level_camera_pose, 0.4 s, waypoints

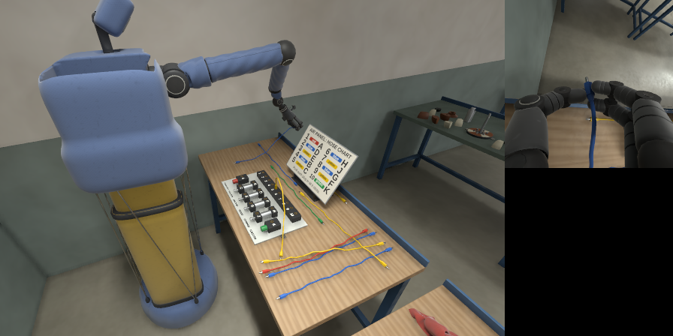R 318 825 1698, 59 80 0, 40 -29 -87, 4, tips 0 -15 159, 15 13 162, -15 9 160. Base. Camera 1847, -1 57 82, 100 2 0
R580706675559580500540471413004t500500500i500500500m500500500 B500500500

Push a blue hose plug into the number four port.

R558685651545588487555461427000t500502499i500496498m500500499
